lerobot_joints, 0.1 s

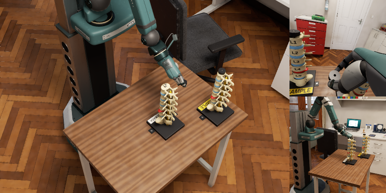R joints -2 22 134 -26 40, 569 48 963, 32 40 -86, 86 -49 9, 13, tips 15 28 124, 15 67 125, 7 44 63. Torso joints 649. Base. Camera 1252 -777 2183, -47 42 -78, 66 75 0
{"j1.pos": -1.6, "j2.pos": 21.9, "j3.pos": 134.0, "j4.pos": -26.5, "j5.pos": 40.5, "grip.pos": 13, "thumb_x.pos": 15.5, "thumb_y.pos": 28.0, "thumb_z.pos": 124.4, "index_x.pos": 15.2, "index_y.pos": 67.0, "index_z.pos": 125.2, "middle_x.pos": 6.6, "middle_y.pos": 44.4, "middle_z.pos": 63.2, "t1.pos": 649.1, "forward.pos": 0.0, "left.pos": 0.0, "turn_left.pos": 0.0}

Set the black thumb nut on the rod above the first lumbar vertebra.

{"j1.pos": 1.2, "j2.pos": 13.3, "j3.pos": 133.0, "j4.pos": -15.5, "j5.pos": 40.2, "grip.pos": 0, "thumb_x.pos": 16.3, "thumb_y.pos": 43.5, "thumb_z.pos": 120.3, "index_x.pos": 17.3, "index_y.pos": 51.9, "index_z.pos": 121.2, "middle_x.pos": 6.6, "middle_y.pos": 44.6, "middle_z.pos": 62.8, "t1.pos": 649.1, "forward.pos": 0.1, "left.pos": 0.0, "turn_left.pos": 0.0}
